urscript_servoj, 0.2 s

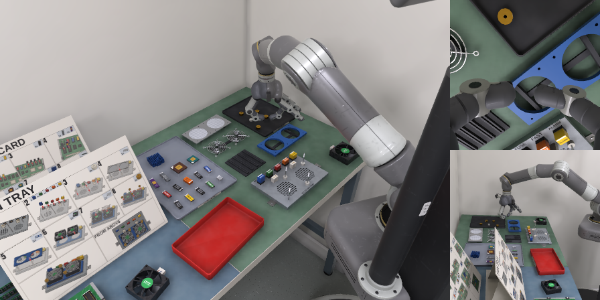R joints -41 50 -47 79 12 78 73, 689 128 95, 0 -6 -100, -24 -97 6, 17, tips 0 -21 158, 30 125 157, 0 19 160, -30 125 157. Torso joints 736. Base. Camera -393 575 885, 75 -19 -63, -27 -96 -3
servoj([-0.7204, 0.8785, -0.8195, 1.3809, 0.2108, 1.3591, 1.2760])
rq_move(226)
set_thumb([0.000, -0.021, 0.158])
set_index([0.030, 0.125, 0.157])
set_middle([0.000, 0.019, 0.160])
set_ring([-0.030, 0.125, 0.157])
set_torso([0.736])
set_base([0.000, 0.000, 0.0000])

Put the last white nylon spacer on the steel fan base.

servoj([-0.6170, 0.9970, -0.7861, 1.1479, 0.2128, 1.4430, 1.2900])
set_thumb([0.000, -0.022, 0.158])
